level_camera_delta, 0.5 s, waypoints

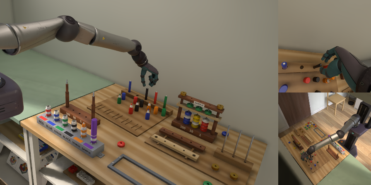R 101 491 1180, 0 100 0, 91 0 42, 25, tips 15 27 124, 24 67 126, 6 67 126, -10 40 66, -21 39 60. Base. Camera 616, 5 42 91, 99 -11 0

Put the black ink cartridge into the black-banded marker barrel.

R501514499500500500494t500504501i500494500m500494500r500500499l499500499 B499500500
